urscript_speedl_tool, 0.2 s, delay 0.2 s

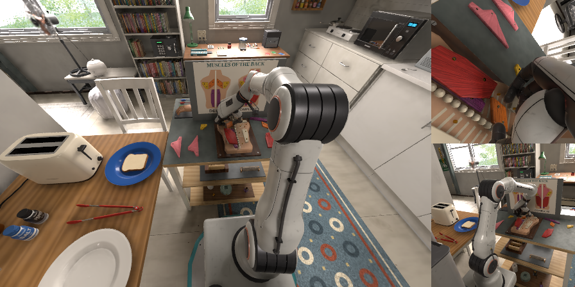R 82 559 647, 17 94 28, -98 18 -1, 25, tips 24 34 155, 24 99 156, 9 63 96, -14 59 85, -30 57 77. Base. Camera 1392, 0 75 66, 100 0 0

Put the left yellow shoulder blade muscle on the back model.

speedl(in_tool([0.004, -0.147, -0.012, 0.01, 0.27, 0.51]), a=5)
rq_move(200)
set_thumb([0.000, 0.000, 0.000])
set_index([0.000, -0.007, -0.003])
set_middle([0.000, -0.005, 0.027])
set_ring([0.000, -0.001, 0.022])
set_little([0.000, 0.000, 0.000])
set_base([0.000, 0.000, 0.00])
